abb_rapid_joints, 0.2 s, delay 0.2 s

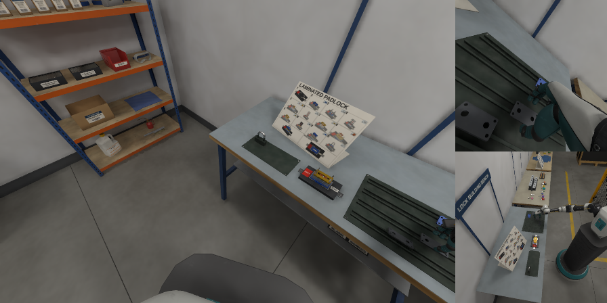R joints 10 50 67 40 -48 16, 435 -651 41, 0 0 -100, 87 -50 1, 52, tips 15 13 124, 24 80 125, 6 80 126, -10 40 66, -21 39 59. Torso joints 441. Base. Camera 68 14 691, 66 19 -73, 26 -96 0
MoveAbsJ [9.6,50.2,66.8,39.5,-48.1,16.3], vmax, fine, tool0;
g_MoveTo 52.1;
Set_thumb [15.0,13.1,124.3];
Set_index [23.9,80.2,125.3];
Set_middle [6.2,80.3,125.5];
Set_ring [-10.0,39.6,66.2];
Set_little [-21.2,39.2,59.5];
Set_torso [441.3];
Set_base [0.0,0.0,0.0];

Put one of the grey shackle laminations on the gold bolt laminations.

MoveAbsJ [9.7,50.2,66.0,39.8,-47.6,15.7], vmax, fine, tool0;
g_MoveTo 52.5;
Set_index [23.9,80.6,125.3];
Set_middle [6.2,80.2,125.5];
Set_ring [-10.1,39.7,66.4];
Set_little [-20.9,39.1,59.4];
